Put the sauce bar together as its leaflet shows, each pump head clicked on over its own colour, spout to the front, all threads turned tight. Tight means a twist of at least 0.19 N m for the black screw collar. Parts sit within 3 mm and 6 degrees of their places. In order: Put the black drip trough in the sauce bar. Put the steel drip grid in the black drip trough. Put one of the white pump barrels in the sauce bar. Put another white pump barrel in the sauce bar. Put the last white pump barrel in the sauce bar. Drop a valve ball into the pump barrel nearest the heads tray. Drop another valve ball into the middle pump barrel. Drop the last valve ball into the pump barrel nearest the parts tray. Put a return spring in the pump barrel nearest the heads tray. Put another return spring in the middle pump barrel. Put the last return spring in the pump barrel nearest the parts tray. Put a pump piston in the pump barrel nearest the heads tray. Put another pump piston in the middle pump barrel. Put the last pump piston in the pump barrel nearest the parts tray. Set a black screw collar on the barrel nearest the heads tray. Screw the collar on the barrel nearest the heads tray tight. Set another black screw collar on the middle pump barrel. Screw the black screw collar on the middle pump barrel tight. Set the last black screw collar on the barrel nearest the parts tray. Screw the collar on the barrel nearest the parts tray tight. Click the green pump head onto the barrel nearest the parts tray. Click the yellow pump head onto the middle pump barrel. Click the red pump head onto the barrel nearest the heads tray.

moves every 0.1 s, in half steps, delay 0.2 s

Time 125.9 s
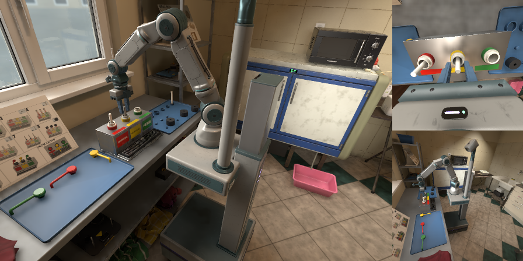C532 R412626494501600500547500588031e478519463

R507436514
R514448539
R526470570
R535492590
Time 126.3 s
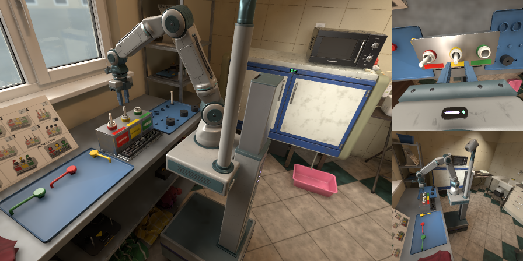C532 R413615496500600500547500588031e483516463

R538510598
R539520599
R539522599
R540520601e483514536
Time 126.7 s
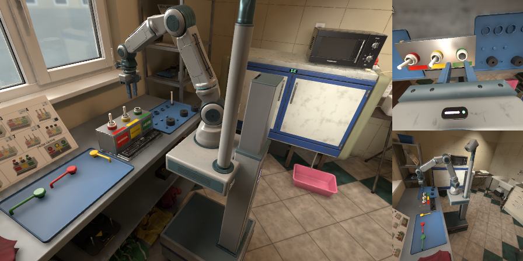C532 R421614518501600500547500588031e484516471

R540520598e480518538
R539522599
R539522599
R539522599
